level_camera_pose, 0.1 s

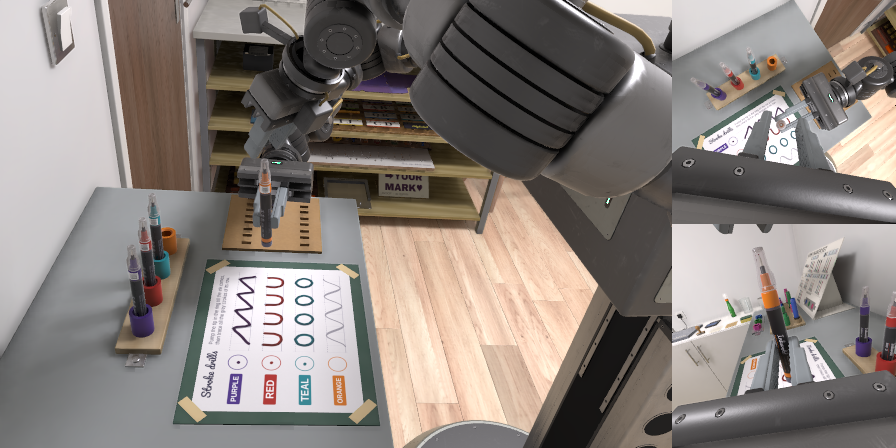R -57 459 666, -5 6 -100, -100 3 5, 14. L -60 335 655, -38 86 34, 67 0 74, 30. Base. Camera 1481, 5 57 82, 100 -9 0
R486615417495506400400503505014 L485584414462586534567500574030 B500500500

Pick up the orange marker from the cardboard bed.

R485614415496501400400500504000 L485584414463587533567500574030
